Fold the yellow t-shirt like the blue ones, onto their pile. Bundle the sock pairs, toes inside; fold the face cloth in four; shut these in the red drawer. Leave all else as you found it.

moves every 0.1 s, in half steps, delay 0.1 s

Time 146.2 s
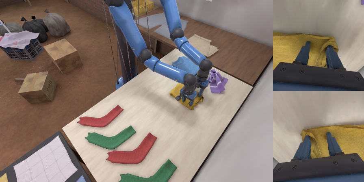C552 R586705383522598500432515571050e511643433 L605705400499598478568485428050e573637485

R486502514505500503506 L484504517505500503506
R486502516505500503500 L484504517505500503500
R484502517503500504505 L482504517503500504505
R482502517503500504500 L483504519503500504500
R482502517502500502506 L483504519503500504506
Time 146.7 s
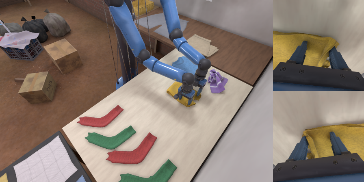C552 R582705387519598503431511572060e509645435 L601705404496598481568489428060e571640488

R484502517502500502500 L483502519502500502500
R482502517503500504506 L481504519504500501506
R482502517 L483504519
R484502517502500502505 L485502519502500502506
R484502517 L484502517
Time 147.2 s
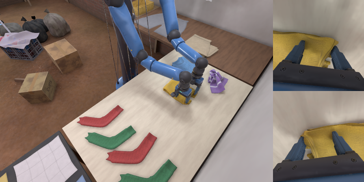C552 R577705391517598505431508572077e505648438 L596705409494598484569492428077e569643492

R486502514502500502506 L484504515502500502505
R488502514 L486504514
R490502512500500502506 L488502512502500502506
R491502509 L490502512
R493502507502500500505 L491504509500500502506
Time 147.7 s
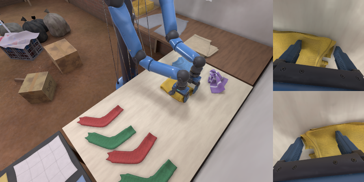C552 R574705395515599507431506572089e502650441 L593705413493599485569494428088e567646495

R495502505 L495504507500500502500
R497502505500500502500 L497502505502500502500
R497502505 L497502505
L496502503
hold
